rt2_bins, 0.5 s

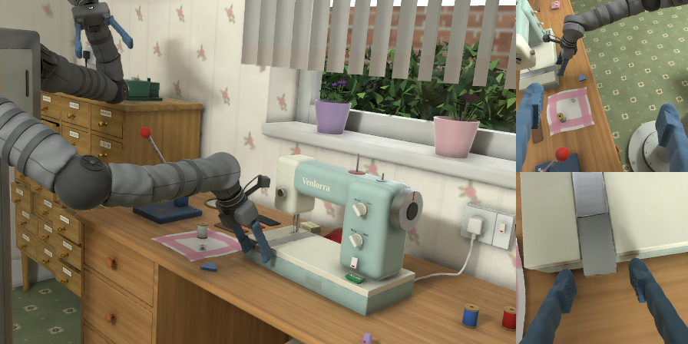R 683 9 52, 40 35 -84, 66 -75 0, 60. L 236 256 514, 44 -65 -62, -89 -37 -25, 124. Camera 635 -1265 527, 3 98 -21, 100 -1 7

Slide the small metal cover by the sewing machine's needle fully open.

0 128 128 128 128 128 128 132 128 128 128 128 128 128 0
